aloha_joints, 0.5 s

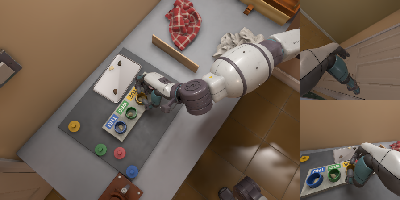R joints 125 31 -91 114 44 -71 116, 765 104 61, 14 47 -87, 97 -25 2, 11, tips 24 36 133, 26 80 135, 9 54 93. L joints 97 115 -30 134 -124 93 0, 493 656 439, 92 36 -18, 40 -81 43, 119, tips 21 14 152, 30 -130 154, 6 -130 154. Torso joints 276. Base. Camera 551 271 870, 22 -22 -95, -62 -78 4
[1.694, 2.004, -0.517, 2.330, -2.166, 1.626, 0.006, 1.00, 0.021, 0.014, 0.152, 0.030, -0.130, 0.154, 0.006, -0.130, 0.154, 2.185, 0.534, -1.596, 1.986, 0.761, -1.241, 2.021, 0.09, 0.024, 0.036, 0.133, 0.026, 0.080, 0.135, 0.009, 0.054, 0.093, 0.276, 0.000, 0.000, 0.000]

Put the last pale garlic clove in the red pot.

[1.692, 2.003, -0.520, 2.332, -2.169, 1.626, 0.009, 1.00, 0.021, 0.013, 0.152, 0.030, -0.130, 0.154, 0.006, -0.130, 0.154, 2.246, 0.380, -1.626, 1.717, 0.890, -1.375, 1.938, 0.12, 0.024, 0.034, 0.134, 0.025, 0.082, 0.135, 0.009, 0.054, 0.093, 0.278, 0.000, 0.000, 0.000]
